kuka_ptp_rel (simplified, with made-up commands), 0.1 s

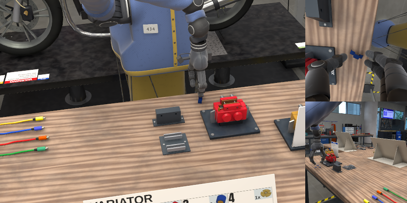R joints 130 13 -108 127 -60 25 26, 511 79 65, 0 0 -100, -100 2 0, 51, tips 0 -37 177, 15 36 178, -15 36 178. Torso joints 648. Camera 1875 -270 1034, -80 9 -59, 16 99 -6

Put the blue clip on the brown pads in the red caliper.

PTP_REL {A1 -0.10, A2 -0.09, A3 -0.01, A4 -0.02, A5 0.01, A6 -0.10, A7 0.06}
GRIP(44.7)
SET_thumb({thumb_x 0.0, thumb_y 5.5, thumb_z 0.1})
SET_index({index_x 0.0, index_y -5.1, index_z 0.1})
SET_middle({middle_x 0.0, middle_y -5.2, middle_z -0.1})
